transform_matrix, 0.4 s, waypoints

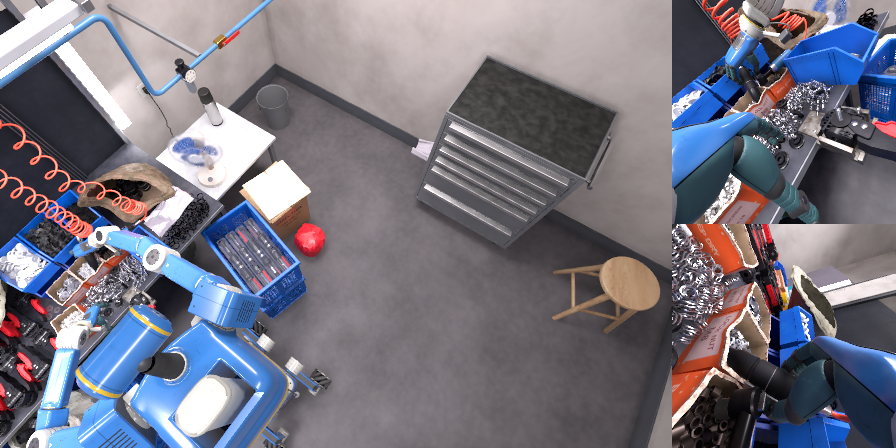R 845 -22 115, 58 5 -81, 29 92 26, 36, tips 15 18 124, 21 70 125, 4 69 125. L 555 114 72, -10 -12 -99, -91 42 4, 96, tips 15 12 123, 21 -106 124, 4 -106 126. Base. Camera -360 -236 1559, 25 -33 -91, -81 -59 -1
right matrix: -0.759 0.285 0.585 0.845 0.386 0.921 0.051 -0.022 -0.524 0.264 -0.810 0.115; gripper: 0.036; thumb: 0.015 0.018 0.124; index: 0.021 0.070 0.125; middle: 0.004 0.069 0.125
left matrix: -0.411 -0.907 -0.095 0.555 -0.900 0.420 -0.117 0.114 0.146 0.038 -0.989 0.072; gripper: 0.096; thumb: 0.015 0.012 0.123; index: 0.021 -0.106 0.124; middle: 0.004 -0.106 0.126
base: 0.000 0.000 0.000

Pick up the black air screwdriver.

right matrix: -0.759 0.286 0.585 0.844 0.386 0.921 0.051 -0.022 -0.524 0.265 -0.810 0.116; gripper: 0.022; thumb: 0.015 0.041 0.118; index: 0.020 0.055 0.121; middle: 0.004 0.061 0.123
left matrix: -0.416 -0.905 -0.086 0.555 -0.900 0.423 -0.105 0.114 0.132 0.034 -0.991 0.073; index: 0.021 -0.107 0.124; middle: 0.004 -0.107 0.126
